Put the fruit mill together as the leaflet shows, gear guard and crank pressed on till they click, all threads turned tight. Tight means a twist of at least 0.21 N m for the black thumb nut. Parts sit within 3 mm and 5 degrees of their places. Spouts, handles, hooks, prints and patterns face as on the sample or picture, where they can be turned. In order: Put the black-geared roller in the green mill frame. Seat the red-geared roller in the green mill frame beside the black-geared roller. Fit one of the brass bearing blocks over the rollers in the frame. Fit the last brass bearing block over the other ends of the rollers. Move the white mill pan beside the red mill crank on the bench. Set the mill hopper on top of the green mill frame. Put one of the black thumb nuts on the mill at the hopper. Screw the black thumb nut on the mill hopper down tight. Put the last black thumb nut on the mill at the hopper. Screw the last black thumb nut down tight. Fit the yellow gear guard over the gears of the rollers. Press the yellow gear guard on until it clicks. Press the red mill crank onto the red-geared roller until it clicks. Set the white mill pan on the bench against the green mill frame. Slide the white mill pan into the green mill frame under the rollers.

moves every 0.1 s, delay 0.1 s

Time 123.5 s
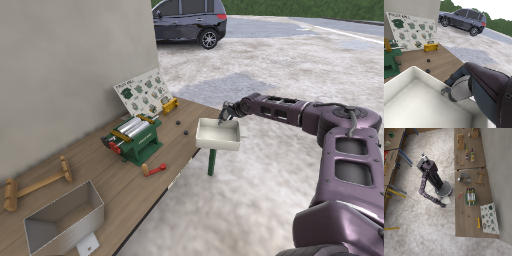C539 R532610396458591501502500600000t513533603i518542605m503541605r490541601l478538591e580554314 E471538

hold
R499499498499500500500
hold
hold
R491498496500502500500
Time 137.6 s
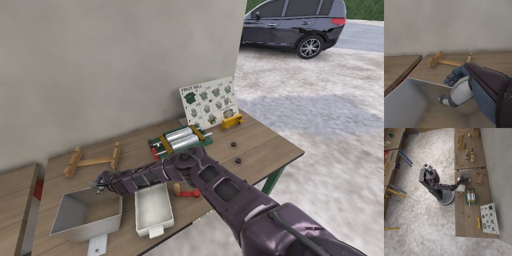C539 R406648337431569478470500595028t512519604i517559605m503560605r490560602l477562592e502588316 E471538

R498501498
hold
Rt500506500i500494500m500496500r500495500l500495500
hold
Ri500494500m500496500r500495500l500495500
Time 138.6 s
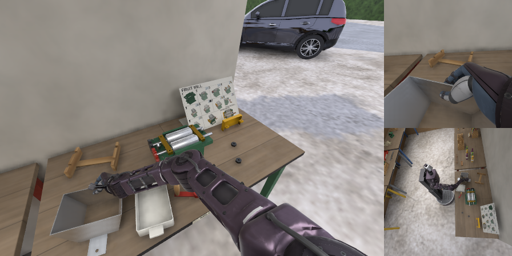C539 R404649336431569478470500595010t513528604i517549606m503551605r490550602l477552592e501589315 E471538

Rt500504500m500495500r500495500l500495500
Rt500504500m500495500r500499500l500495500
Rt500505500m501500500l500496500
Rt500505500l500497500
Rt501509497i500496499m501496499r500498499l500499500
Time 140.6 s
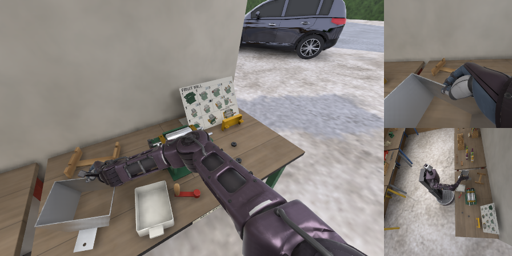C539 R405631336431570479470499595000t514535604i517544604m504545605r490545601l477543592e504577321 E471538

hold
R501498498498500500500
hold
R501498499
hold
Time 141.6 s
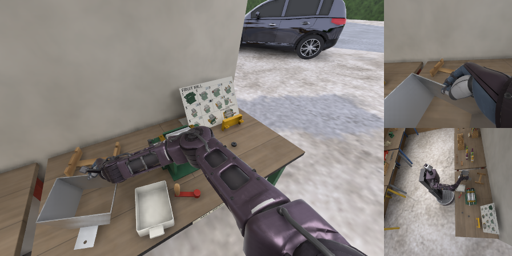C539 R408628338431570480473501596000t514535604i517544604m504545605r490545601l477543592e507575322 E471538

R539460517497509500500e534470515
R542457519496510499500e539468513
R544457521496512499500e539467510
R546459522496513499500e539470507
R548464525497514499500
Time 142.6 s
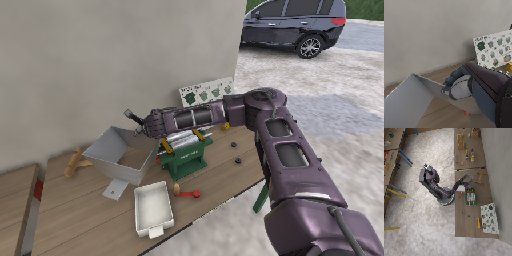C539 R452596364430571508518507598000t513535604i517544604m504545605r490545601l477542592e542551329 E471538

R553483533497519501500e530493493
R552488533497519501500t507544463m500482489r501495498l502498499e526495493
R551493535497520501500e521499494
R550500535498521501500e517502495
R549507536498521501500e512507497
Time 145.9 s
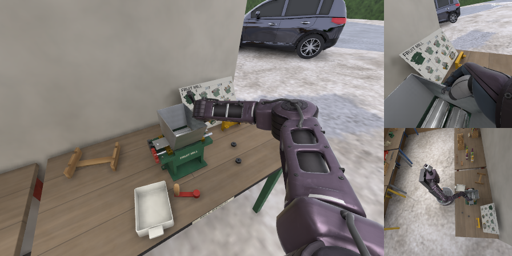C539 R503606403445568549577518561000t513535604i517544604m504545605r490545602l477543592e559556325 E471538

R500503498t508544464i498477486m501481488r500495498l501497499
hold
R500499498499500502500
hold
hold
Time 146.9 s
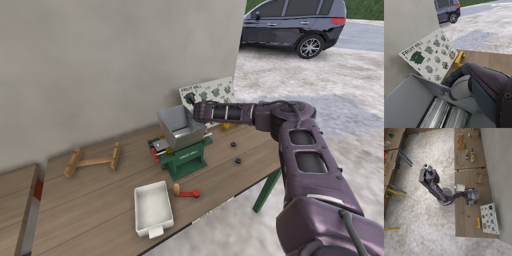C539 R503607404445567550577517561001t513532605i518545605m503546606r490546602l477544592e559557326 E471538

Rt499489499i500513500r500509500l500512500
Rt500492500i500507501m500506500l501508500
Rt500497500l500506500
R502497497l500503500
R504493494t500501500l500502500
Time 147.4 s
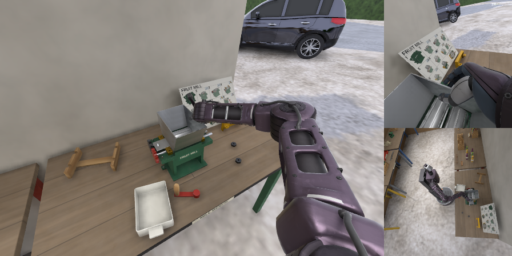C539 R503608403445567549577518561022t513522604i518556605m503556605r490556602l477557592e559558326 E471538

R509487490
R513482486e519490492
R514481486e520490491
R512484488e518492491
R507490492
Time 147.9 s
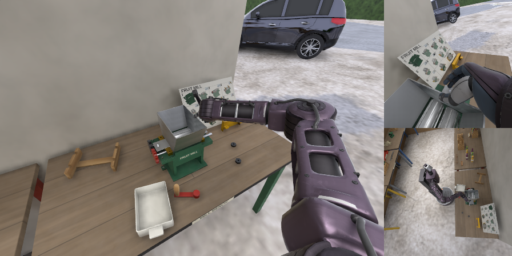C539 R509602399445567550577518561021t513523604i518556605m503556605r490556602l477558592e566555323 E471538

R503495495
hold
R499499499
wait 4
R499500500
hold
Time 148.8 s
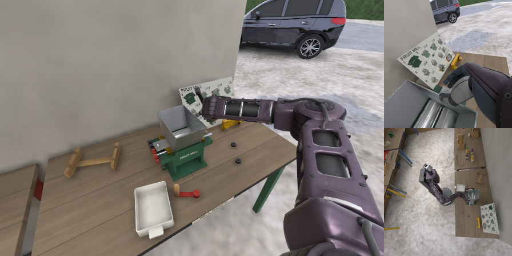C539 R510600397445567549577518561021t513523604i518556605m503556605r490556602l477558592e569554321 E471538

hold
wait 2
Rt500497501i499505501m500497498r500499500
Rt500487502i498516502m501486488r500490494l501496499
Rt500475501i496526500m501482474r501479480l504482490
Rt500471498i495527497m501485465r502478462l506474473
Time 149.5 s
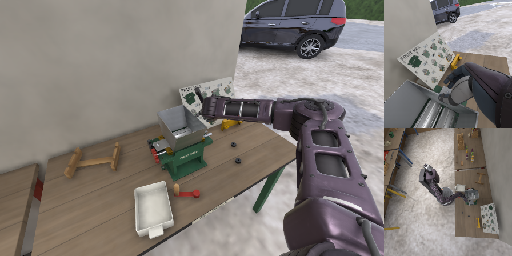C539 R510600398445567549577518561025t512519605i517561607m504551602r490553601l477557592e568554322 E471538

Rt500478497m501494470r502487463l505480465
Rm501498485r500499477l501493472
Ri500503499m501499495r500503491l500500485
Rm500500497r500501496l500502494
Rr500500498l500500496
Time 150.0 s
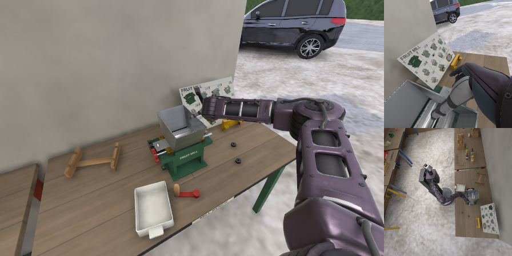C539 R510600398445567549577518561060t512490603i512588604m505536565r491534558l482532554e568554322 E471538

Rr500500498l500500498
Rr500500499
Rl500500499
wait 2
R506494498499496496500t500505502i499492502
R515489499498492491500t500512501i500483501
R528485499497486485500t500512501i500484501
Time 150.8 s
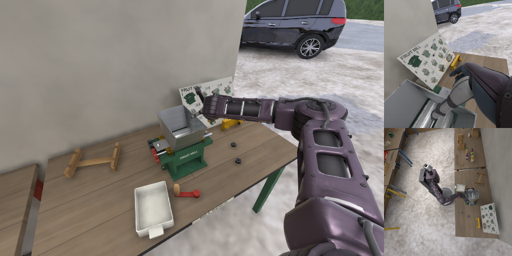C539 R512599397446570547575516564057t512491604i512585605m505537562r492534556l482533550e569554321 E471538

R537488500496482480500t500511500i500489500
R542498500495479477500t500509499i500495500
R542512501495479476500t500504500i500494500
R539527501495478476500t501523498i502475496m500500498r500500498l501500499
R536538501495478475500t500504500i500499500m500500501r501500500l501500500e505506497
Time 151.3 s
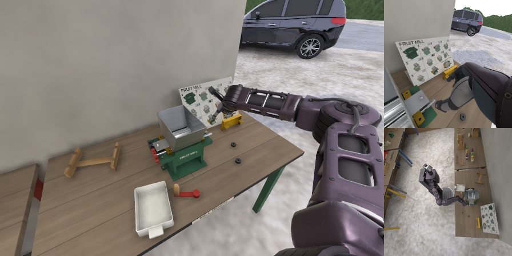C539 R531599398462589526554498584033t513507604i513567605m505537562r492534555l482533550e578552316 E471538

R531545499495478475500t500505500i500498500m500500501r500500501e500507501
R527550498495479476500t500494500i499512501r500500501e496508503
R524554496495479476500t500496500e494512505
R522555494495480477500
R521557491495480478500
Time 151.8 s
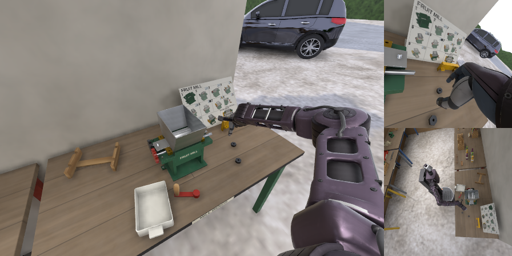C539 R547624397496599509516491598027t513512604i513567605m505537563r492534556l483533550e578556316 E471538

R519557490496481479500e491523504
R517553488496483481500e492526503
R514547487497486484500e492522502
R510534489498490489500
R506522492499494493500
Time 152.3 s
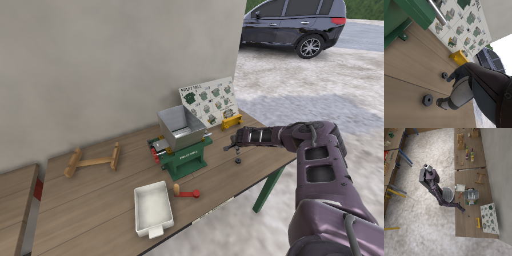C539 R557650392526596506485498599028t513511604i513567605m505537563r492534556l483533550e574566318 E471538

R503511495499497496500
hold
hold
hold
hold
R501507499500504500500
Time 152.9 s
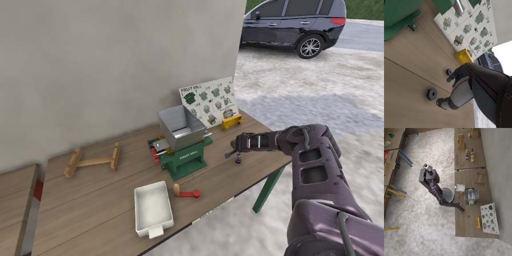C539 R558655390531595506481500598028t513511604i513567605m505537563r492534556l483533550e572569318 E471538

R503515500500507500500
R505521501500509500500
R505521501501509500500
R505520500501506500500
R505517499500503500500
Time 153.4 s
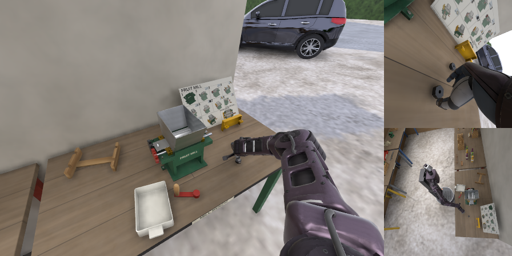C539 R560663391531595502493500600028t513511604i513567605m505537563r492534556l483533550e567575320 E471538

R505514499
R504511500
R502507499
R500502499
hold
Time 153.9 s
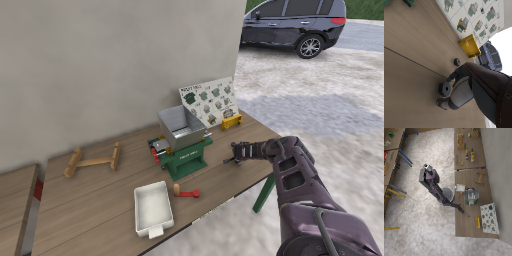C539 R562669391531595501495500600028t513511604i513567605m505537563r492534556l483533550e563581320 E471538

Rt500506500i500495500
hold
Rt500506500i500495500
Rt500504500i500496500
Rt500504500i500496500
Ri500496500
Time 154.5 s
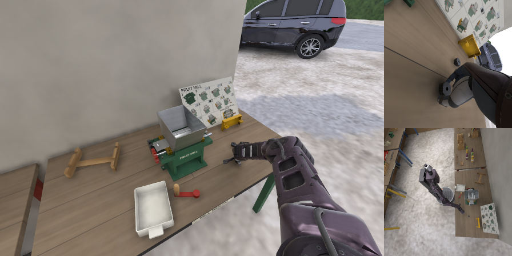C539 R562669391531595502495500600020t513517604i513562605m505537563r492534556l483533550e563581320 E471538

Rt500504500i500496500
Rt500504500i500498500
Rt500503499i500497499
Rt501507498i501492498m500500498r500500498l500500498
Rt501511497i502488497m500500497
Rr500500497
Rm500500497l501500498
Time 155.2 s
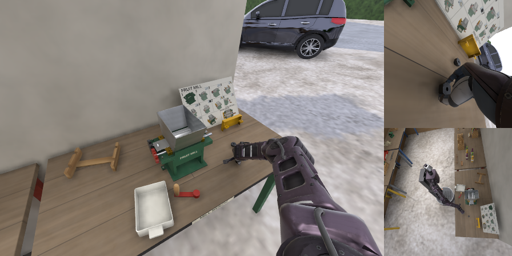C539 R562669391531595502495500600014t513521604i513559605m505537561r492534554l482533549e563581320 E471538

Rt501511498m500500497r500500498
Rr500500498l501500498
Rm500500497r500500498l500500498
R500496499
R500489499m500500498r500500498l500500498
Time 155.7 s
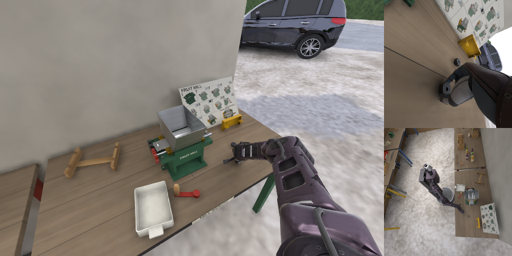C539 R562669391531595502495500600014t513521604i514558605m505537556r492533551l483533546e563581320 E471538

R500480499m500500498r500500498
R500472498
R499470498
R499475498m500501499r499501499l500501499e511481498
R499484499
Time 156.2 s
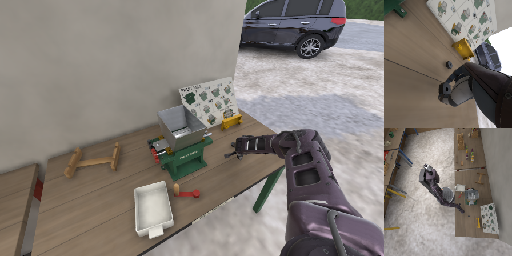C539 R562658391531595502495500600014t513521604i514558605m505537554r492533549l483533544e569574319 E471538

hold
R500497499
Rm500500499r500501499l500501500
hold
hold
R499497499
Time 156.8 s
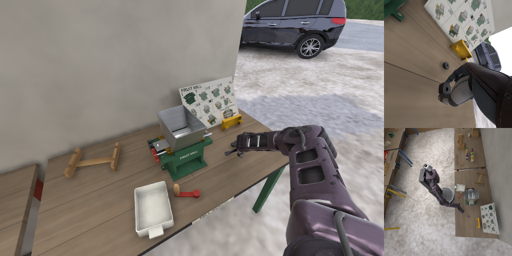C539 R562656391531595502495500600014t513521604i514558605m505538553r491535548l482534543e571570319 E471538

R499491499e500493500
R499483499e500484500
R500475499e502478499
R499474498e502478499
R499474499e501477499
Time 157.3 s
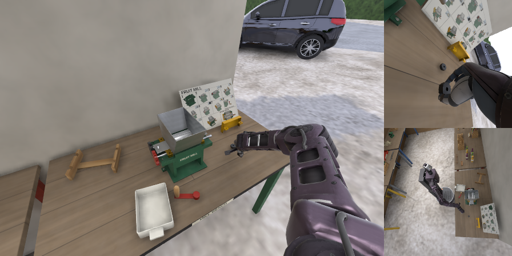C539 R562654391531595502495500600014t513521604i514558605m505538552r491535547l482535543e571569319 E471538

R499476499e500477500
R499480499e499481500
R499480499e499480500
R500481498e499480500
R499485499e497484501
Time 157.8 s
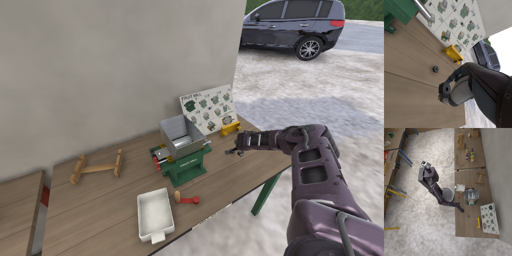C539 R562654391531595502495500600014t513521604i514558605m505538552r491535547l482535543e572569319 E471538

Re497491500
Rt502511497r500501499l500500499
hold
R500499499
hold
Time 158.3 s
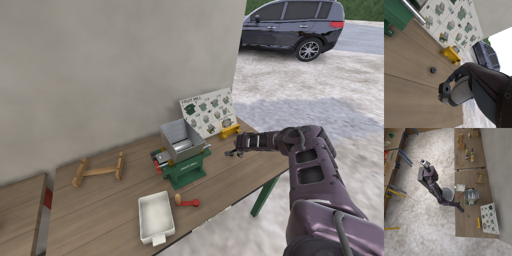C539 R562656391531595502495500600014t514521604i514558605m505538552r492536547l482535543e571570319 E471538

R499498498
R495494495501498500500
R489488491501496500500
R481479485500493500500
R473470480500490500500
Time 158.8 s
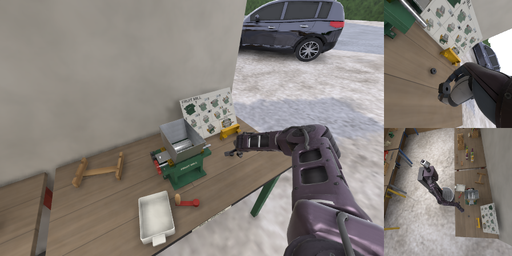C539 R561655390531595503493499600014t514521604i514559605m505538552r492536547l482535542e573569318 E471538

R465464475500487500500
R460462472500485500500t501512497i501488497
R457462470499485500500
R455463470499485500500e508487495
R453466471499485500500e502486500
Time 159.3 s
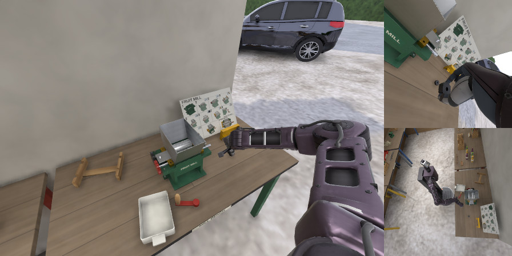C539 R544637378529595510471499596014t514521604i514558605m505538552r492536547l482535542e582562313 E471538

R452468472500485500500e498489502
R450469473500486500500
R448470474500486500500
R446473476499486500500
R444476478499486500500
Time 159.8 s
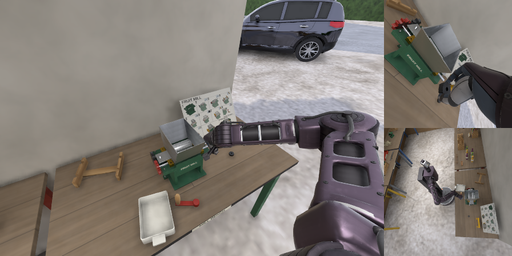C539 R520621365526595517448499586014t514521604i513558605m505538552r492536547l482535542e580556314 E471538

R441482482500486500500e466488520
R439488487500486500500e460488521
R438497495500486500500e453492521
R439506503500486500500
R444518512500486500500
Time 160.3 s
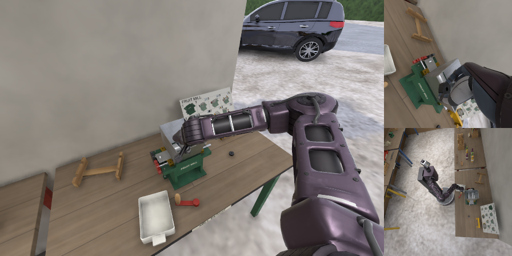C539 R494613358522595522431500572014t514521604i513558605m505538552r492536547l482535542e562551324 E471538

R450527520500486500500
R460536527500487501500
R469541532500488501500
R478542533501488501500
R484540532501489500500e467523500
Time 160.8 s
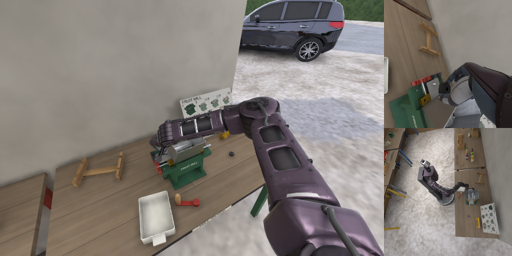C539 R468628368517595526415501553014t514521604i513558605m505538552r492536547l482535542e540559330 E471538

R490531525501492500500e472518499
R494521518501495501500e480512498
R498510509501497501500
R500504503
hold
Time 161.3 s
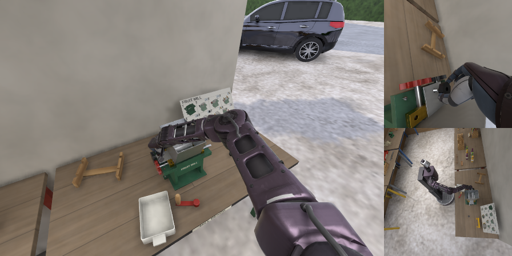C539 R462642380513595528409500541014t514521604i513558605m505538552r492536547l482535542e528566329 E471538

R500500500
hold
Rt500512497
hold
R500499498
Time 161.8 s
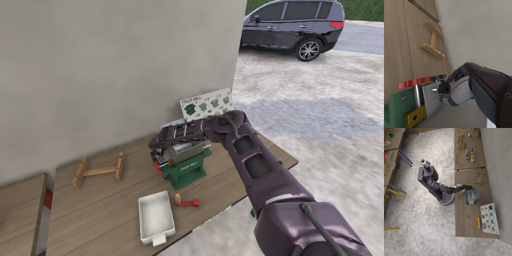C539 R462642380512595528409500541014t514521604i513558605m505538552r492536547l482535542e527567329 E471538

hold
hold
R500502498
R500504497
R500506497
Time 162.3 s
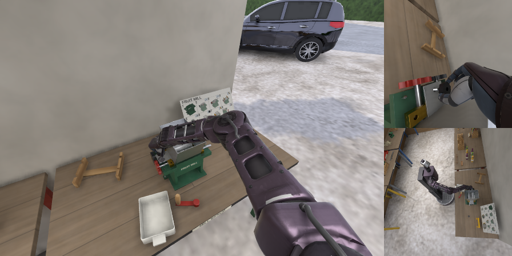C539 R462643380512595528409500541014t513521604i513558605m505538552r492536547l482535542e528567329 E471538

R499507497
R499507498
R499506498500501500500
R499503499500507500500
R499501499500514500500
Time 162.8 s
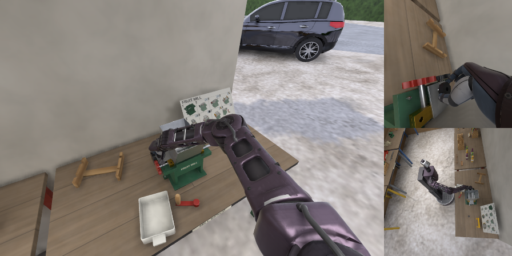C539 R462646380513595528409500542014t513521604i513558605m505538552r492536547l482535542e527569328 E471538

R499500499500521500500
R498499500500526500500
R498499500501528500500
R498499500501529500500t502510498i500489498e479504496
R498499500500529500500t503512497i501488497
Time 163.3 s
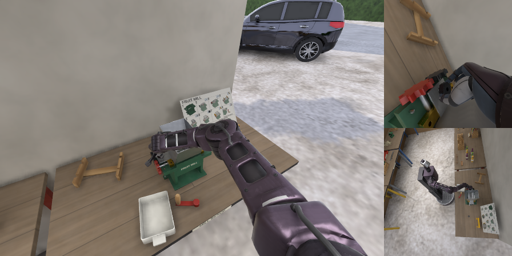C539 R462646380522595521433499574014t512521604i514558605m505538552r492536547l482535542e523573328 E471538

R498500500500528500500
R499500500500524500500
R499499499500519499500
R499499499500511499500
hold
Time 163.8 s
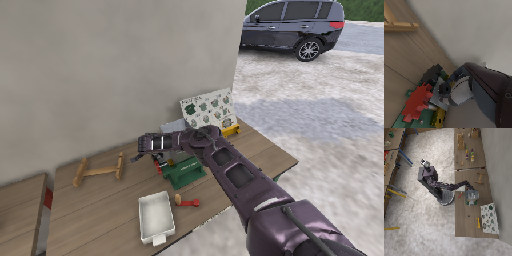C539 R461646380529595510468500595014t513521604i513558605m505538552r492536547l482535542e512575324 E471538

hold
Rt502509498i501491498
R500500498500499500500t500503499i500497499
R500499498500498499500t500499500i500501500
R500499498500498499500t500497500i500503500
R501499498500497498500t500495500i500504500
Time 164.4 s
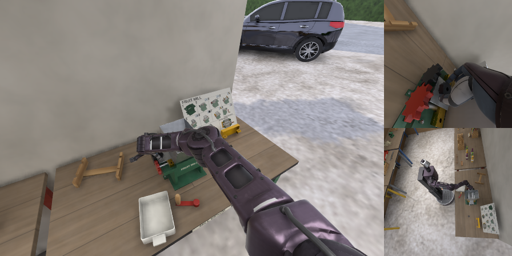C539 R461646380530595510468500595016t513520604i513559605m505538552r492536547l482535542e511576324 E471538

R501499497501496498500t500482500i500517500m500499504r500500503l501498502
R502498496501494497500t500481500i500519500m500500505r500499503l500499504
R502498496500494497500i500513500m500501506r500498506
R502498496500493497500t500494500m500500505r500499503l500500505
R502498496500493496500m500500504
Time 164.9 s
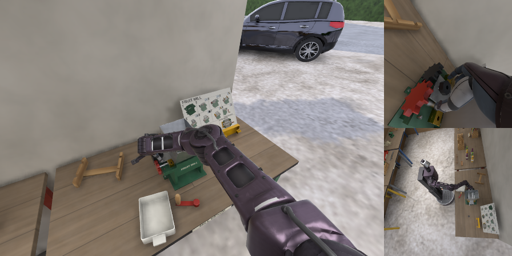C539 R462646379533594513461501592044t513502604i513578605m505537557r492535550l482533546e513575325 E471538

R502498496500493496500m500499503r500500502l501499503
R502498496500493496500m500499502l500500501
R501499497500494497500l500500501
R501499497500496498500m500500501r500500502
hold
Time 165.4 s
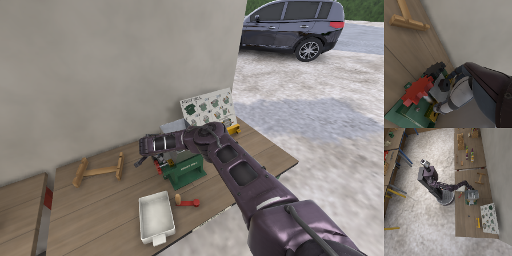C539 R463645378537592517451504587045t513500605i513578605m505536562r492534554l482533549e515573326 E471538

hold
hold
R501499496e502496501
R503499494e504495502
R509499495
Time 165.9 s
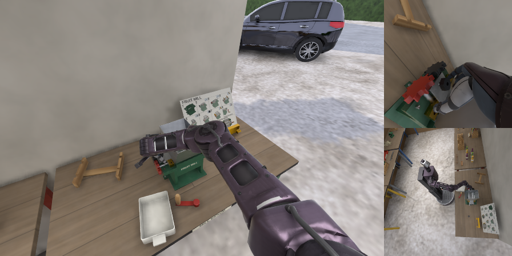C539 R464645377537591517449504586045t513500605i513578605m505537562r492534555l482533550e516573326 E471538

R513499496
R515499495
R514500491i499498500
R510500486i499496501
R504499483i500494501
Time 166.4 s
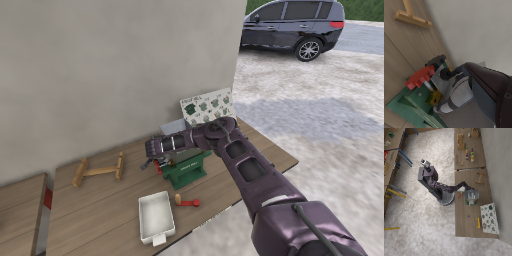C539 R470645375537591517449504586047t513500605i512583604m505537562r492534555l482533550e522571327 E471538

R497499483
R491500484500499500500i502493502
R485500488i503495502
R481500492
R481500499i504502500
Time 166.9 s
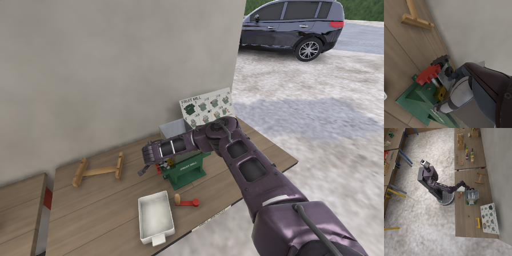C539 R468645369537591518450504586041t513500605i510572606m505537562r492534555l482533550e522571328 E471538

R483501506i504506499
R489500512i502510499
R495500516i501513499e490500498
R502500517i500517499
R509500518i499520498
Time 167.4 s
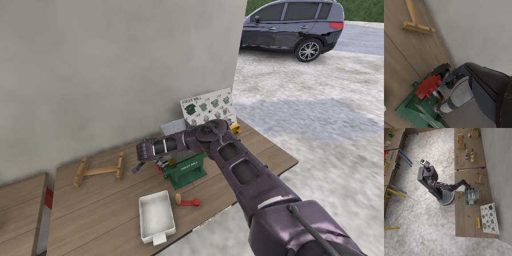C539 R462645373536591518448504585039t513500605i517568606m505537562r492534555l482533550e517572328 E471538

R515501514i498515497
R516500506i497507498
R514499496i497498500
R512498490i497493501
R508499486i499492502
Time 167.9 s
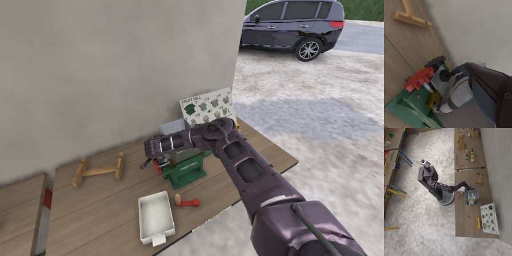C539 R469645375537591518449504586049t513500605i513586604m505537562r492534555l482533550e520571327 E471538

R503500485i500492502
R497501484i501492502
R491500484i502491502
R486500486i504492501
R481500491
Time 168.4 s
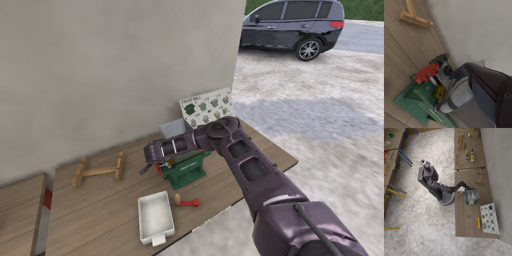C539 R469645370537591518450503586043t513500605i510575606m505537562r492534555l482533550e523571328 E471538

R481500500i504501500e484500497
R484501506i503505500e483500497
R490500512i502509500
R495500515i501512499
R502500517i500516499
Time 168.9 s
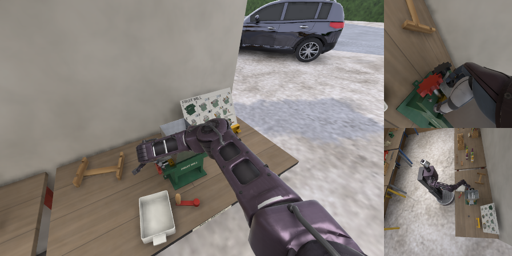C539 R463645371537591517449504586038t513500605i516566606m505537562r492534555l482533550e517571327 E471538

R508500517i499519498
R509501513i497515498
Ri497507498
Ri497498500
Ri498493501
